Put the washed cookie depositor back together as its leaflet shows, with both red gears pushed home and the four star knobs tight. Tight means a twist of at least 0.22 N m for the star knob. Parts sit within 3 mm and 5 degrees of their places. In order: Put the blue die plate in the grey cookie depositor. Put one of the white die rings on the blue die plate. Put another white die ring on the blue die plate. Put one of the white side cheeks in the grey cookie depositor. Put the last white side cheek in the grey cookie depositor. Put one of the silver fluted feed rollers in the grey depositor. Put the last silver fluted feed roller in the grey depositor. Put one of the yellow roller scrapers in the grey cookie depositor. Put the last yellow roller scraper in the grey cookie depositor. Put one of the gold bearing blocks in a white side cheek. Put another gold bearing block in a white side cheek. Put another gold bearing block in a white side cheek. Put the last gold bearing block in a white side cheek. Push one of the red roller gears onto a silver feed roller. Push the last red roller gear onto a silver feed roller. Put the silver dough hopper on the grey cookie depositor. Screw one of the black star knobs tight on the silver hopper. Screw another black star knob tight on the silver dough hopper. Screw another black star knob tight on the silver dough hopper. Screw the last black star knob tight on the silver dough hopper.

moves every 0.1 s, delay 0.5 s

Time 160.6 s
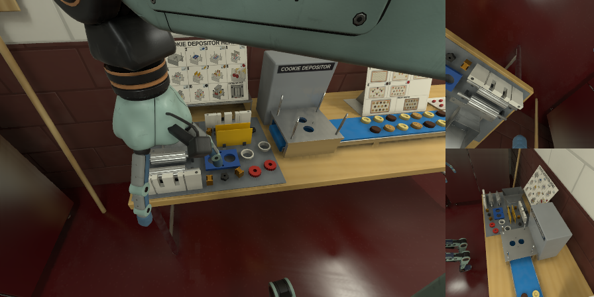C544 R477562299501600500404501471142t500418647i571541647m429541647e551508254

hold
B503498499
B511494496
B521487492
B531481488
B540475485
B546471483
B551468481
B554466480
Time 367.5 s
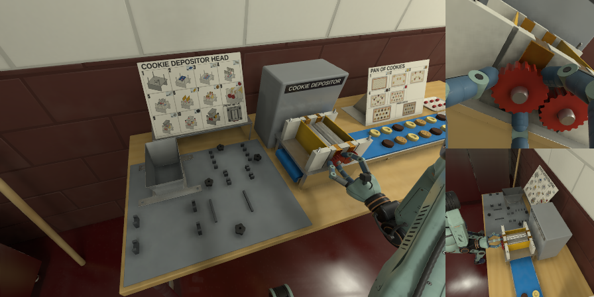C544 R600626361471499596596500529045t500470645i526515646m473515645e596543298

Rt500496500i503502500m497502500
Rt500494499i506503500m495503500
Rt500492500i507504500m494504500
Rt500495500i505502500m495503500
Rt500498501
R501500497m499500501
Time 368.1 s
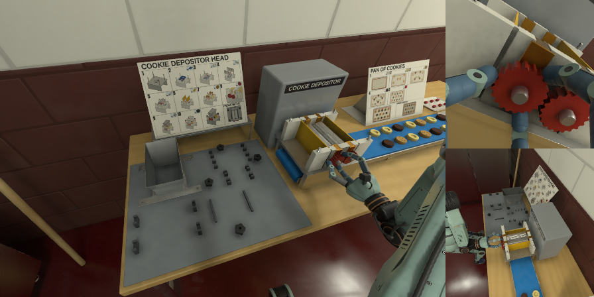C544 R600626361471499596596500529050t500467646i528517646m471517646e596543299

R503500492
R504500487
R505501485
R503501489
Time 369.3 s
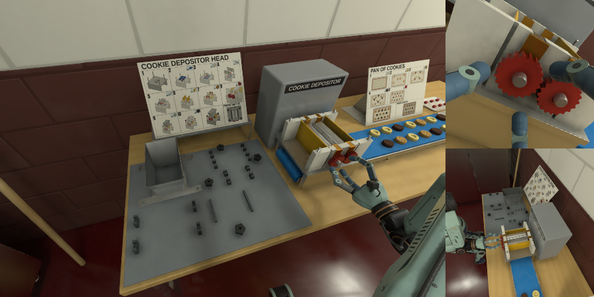C544 R602626355471499596596500529064t500460647i535520646m465520647e599543296

R442484498479478484500t500475492i524514491m476514491
R440487502482477485500t500488494i514508492m486508492
R439489505485476485500t500495497
R437491507487477486500t500497498
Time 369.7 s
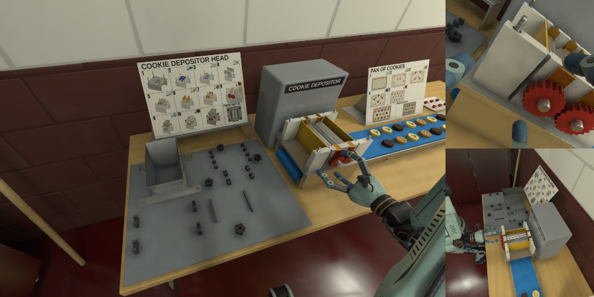C544 R589621350463519591592492539106t500438647i552530648m447530648e587530289

R437492508490478487500t500497498
R436494509492479487500
R436496510494480487500
R436497510496481487500
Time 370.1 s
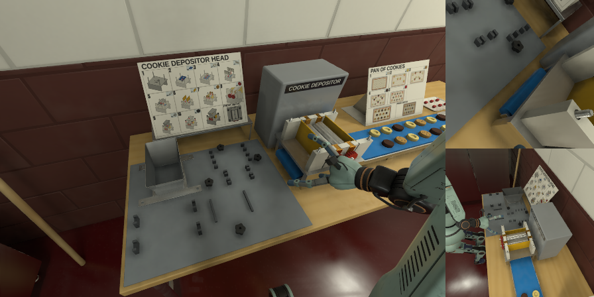C544 R563616349446553565571488569142t500408641i581546640m419547640e560514275

R435498509497482487500
R435499509497484487500
R434501510498485487500
R434503510499486487500
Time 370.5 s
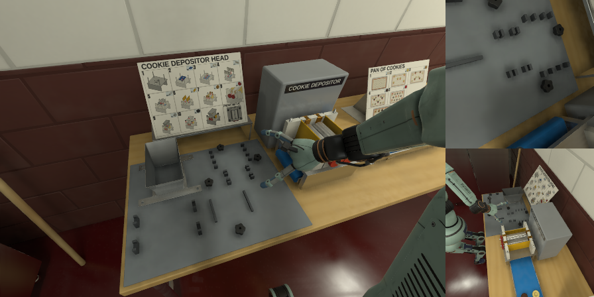C544 R536614351443572538543487589142t500405638i582547639m418547639e549511267

R433503509499487487500
R434504508500489486500
R436507508500490486500
R434509507499491485500
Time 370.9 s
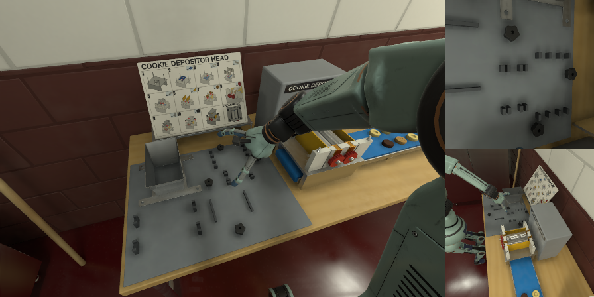C544 R509614355452585521516485598142t500405638i582547639m418547639e545512269

R436510507499492485500
R441511506498492486500
R448513504497493487500
R458513503495493488500
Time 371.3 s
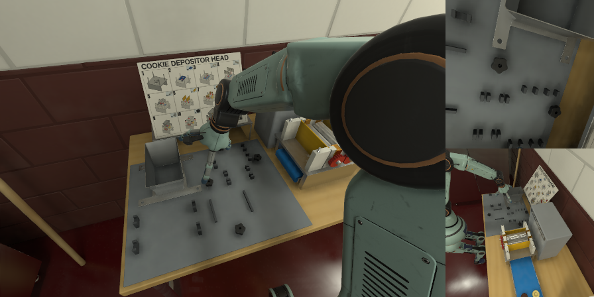C544 R481616358469594512494485599142t500405638i582547639m418547639e536517279

R471512502495493491500
R485513501496495496500
R496512501498498499500
R500507501
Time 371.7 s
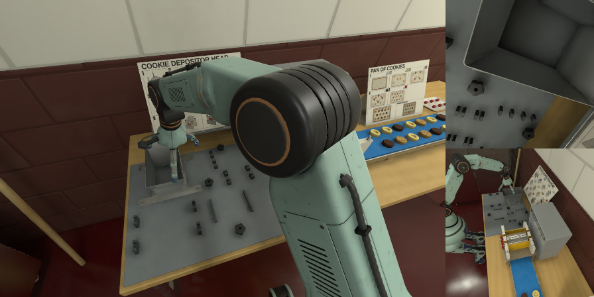C544 R455620361490599506479492597142t500405638i582547639m418547639e517530292

R500503500
hold
hold
R502503500
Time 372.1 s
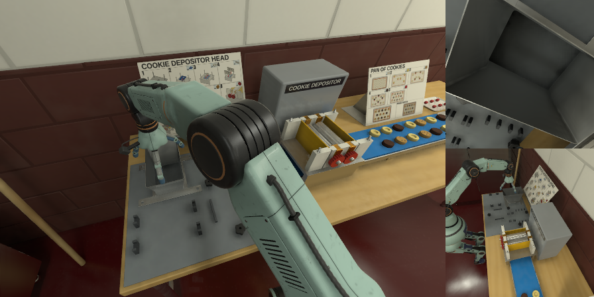C544 R444626361501600499471501596142t500405638i582547639m418547639e503546300

R503506500
R503507500
R502508500499500501500
R502513500
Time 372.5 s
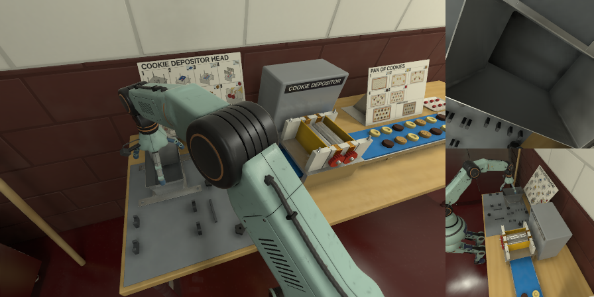C544 R444627362501600499470501596142t500405638i582547639m418547639e502547300

R501519500
R500518500
R500515500
R500508500
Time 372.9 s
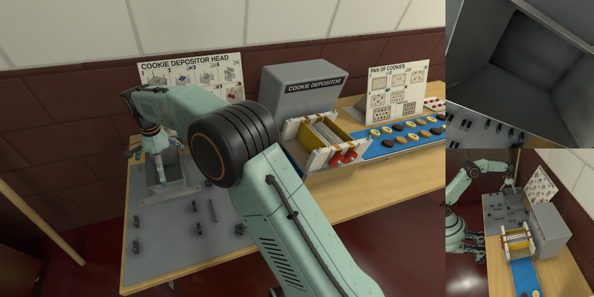C544 R445630361501600499470501596142t500405638i582547639m418547639e503546300

hold
R500500500
hold
Rt500502502i494497505m505497504
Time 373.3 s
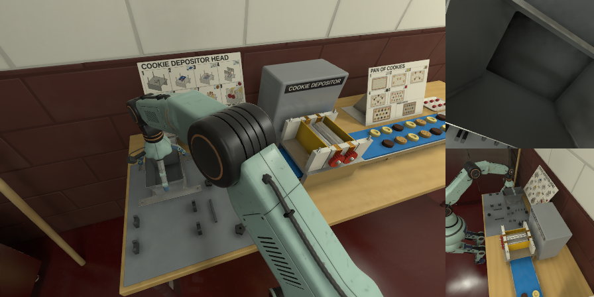C544 R446637361500600498470502596142t500405638i582547639m418547639e502548301

Rt500514508i484491508m515492507
Rt500511506i484491508m516491508
Rt500507504i486492506
Rt500500499i481489507m515491505
Ri479489507m519490506
Rt500501500
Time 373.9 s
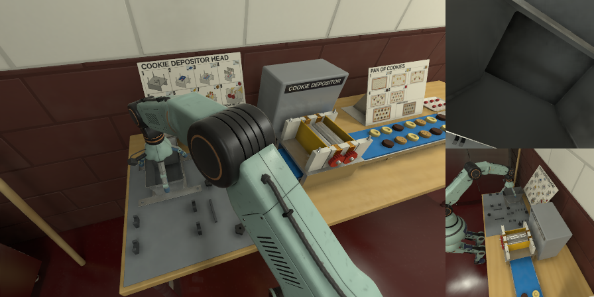C544 R446638361500600499470501596142t500406640i580546641m420546641e502549302

Rt500502501i481492506m516494505
Ri481493506m516495505
Rt500503501
hold
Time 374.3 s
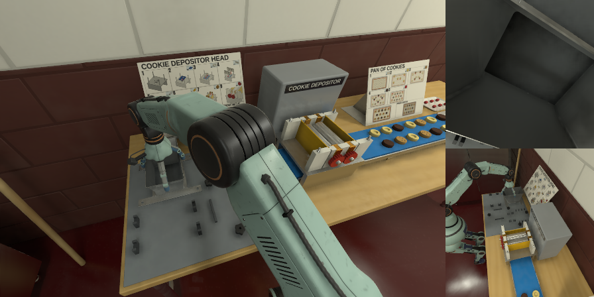C544 R446638362500600499470501596142t500412643i573541644m428540645e502549302

hold
R501487499
R502474499
R507468500
R516466500i483497504
R531473500i490497502
R544476501
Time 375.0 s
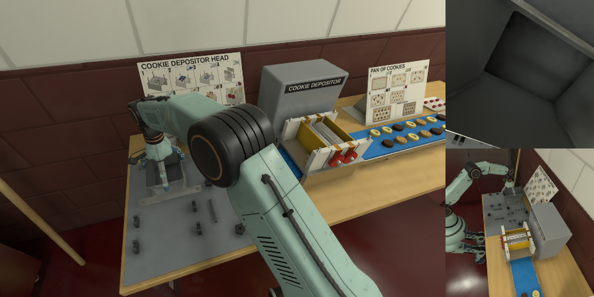C544 R446637362500600499470501596142t500412642i572539645m430538645e502549302

R553473501
R556471500
R557471501
R559472502
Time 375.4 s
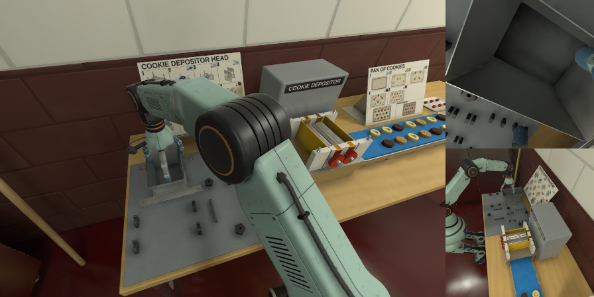C544 R451624362500600499470501595128t500414643i556533650m444534650e506543300

R558473502
R558472502
R558473503
R559474504
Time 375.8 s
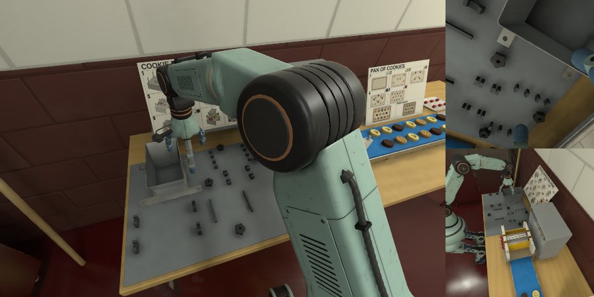C544 R473613362499600499470501596126t500414643i554532650m445534650e519530294

R560475505500500499500
R559477505
R560478506
R561479507
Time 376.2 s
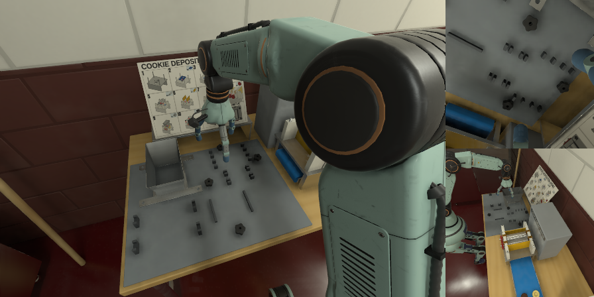C544 R498601363499600499470501596126t500414643i554532650m445534650e532521286

R562481508
R563483510
R562486511
R563488512
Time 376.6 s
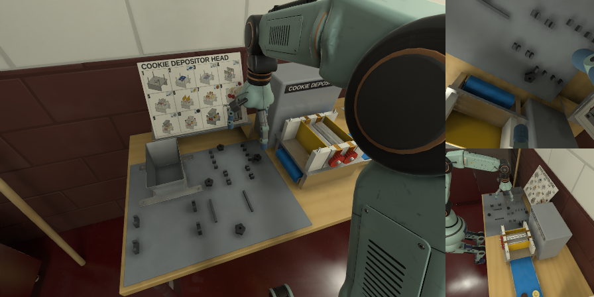C544 R524590365499600499470501595126t500414643i554532650m445534650e540517281

R563491513
R563493514
R560496515
R558498515
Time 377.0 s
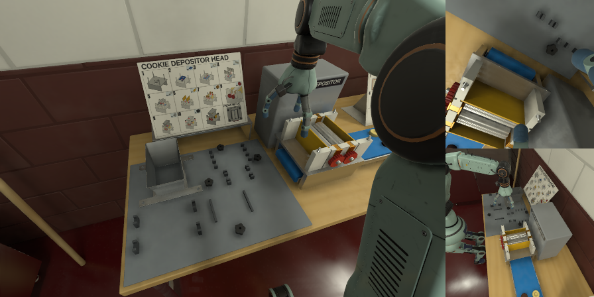C544 R551582368499600499470501595126t500414643i554532650m445534650e546517281

R553500513
R544502512
R530505510
R518510510
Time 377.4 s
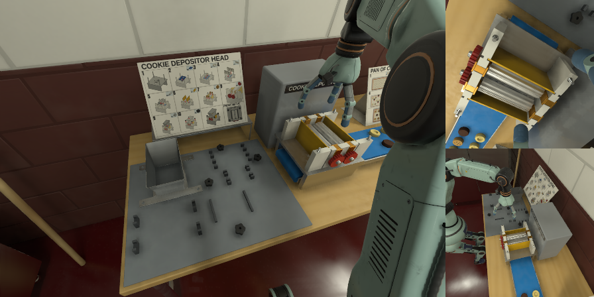C544 R578578374499600498470501596126t500414643i554532650m445534650e555521289

R507513509
R501513507
R499508504
hold
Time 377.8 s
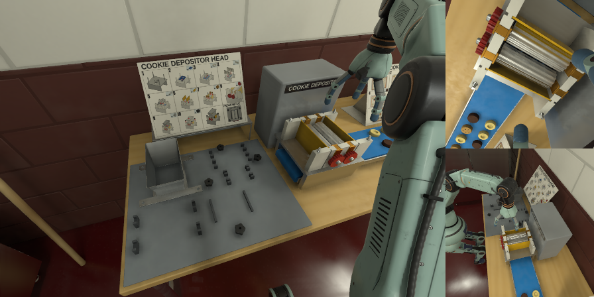C544 R599578379499600498470501596126t500414643i554532650m445534650e566530300

R500500500
hold
R497500500t500505503i516508496m485507496
R486503499t500494497i526514490m475513490
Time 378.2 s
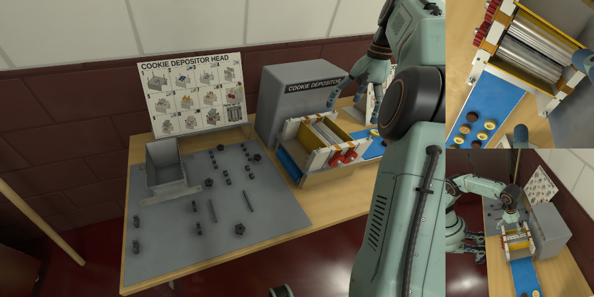C544 R602583382499600498470501596126t500414643i554532650m445534650e569534304

R473506497t500490495i526514489m475513489
R458509495t500489494i516509491
R448511494t500494497
R441513493
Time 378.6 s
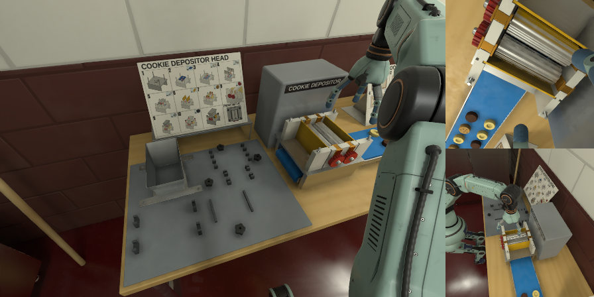C544 R602583383499600499470501596126t500414643i554532650m445534650e569534304

R440513493
R439512493500499500500t500501500
R438513493
R439513493
